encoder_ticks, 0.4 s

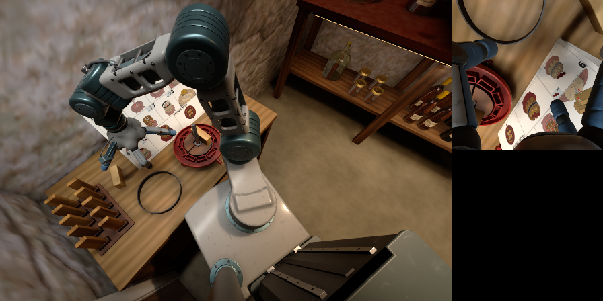R joints 19 -74 10 113 1 58 54, 410 220 160, -1 -3 -100, 100 1 -1, 103, tips 0 -61 158, 124 0 138, 0 61 157, -124 0 138. Torso joints 585. Base. Camera -5 129 738, 40 -25 -88, -52 -85 0
2261,1203,2166,3332,2059,2712,2662,103,0,-61,158,124,0,138,0,61,157,-124,0,138,585,0,0,2048

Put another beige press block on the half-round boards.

2098,1262,2330,3100,2137,2805,2906,103,0,-61,158,124,0,138,0,61,157,-123,0,138,585,0,0,2048
